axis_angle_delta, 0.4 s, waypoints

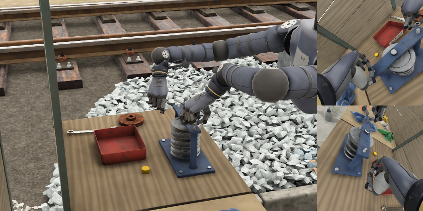R 588 -155 124, -1 0 -100, 16 99 -1, 5, tips 18 32 107, 19 60 108, 6 45 63, -10 43 56, -22 42 51. L 497 84 181, 0 0 -100, -100 -1 0, 5, tips 19 -32 107, 19 -60 108, 6 -45 63, -10 -43 56, -22 -42 51. Base. Camera 715 1505 929, -6 -90 -42, -100 7 -1

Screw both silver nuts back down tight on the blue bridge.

right position: 1.7 2.1 4.7; rotation: 0.01 -0.01 1.00 41.5; gripper: 0.0; thumb: 0.0 0.7 -0.3; index: 0.1 -0.9 -0.5; middle: 0.0 0.0 0.0; ring: 0.0 -0.1 0.0; little: 0.0 0.0 0.0
left position: 0.0 0.1 0.0; rotation: -0.24 0.25 -0.94 0.9; gripper: 0.0; thumb: -0.1 -0.7 -0.3; index: 0.1 0.9 -0.5; middle: 0.0 0.0 0.0; ring: 0.0 0.0 0.0; little: 0.0 0.0 0.0
base: 0.0 0.0 0.0
